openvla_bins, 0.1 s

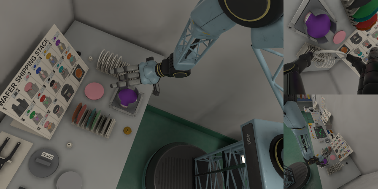R -54 -76 986, -72 14 68, -67 8 -73, 95, tips 0 -63 176, 30 116 164, 0 56 178, -30 114 165. Camera 1008, 19 -43 -88

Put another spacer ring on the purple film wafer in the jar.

129 136 128 154 124 100 134 128 128 128 128 128 128 128 128 128 128 128 128
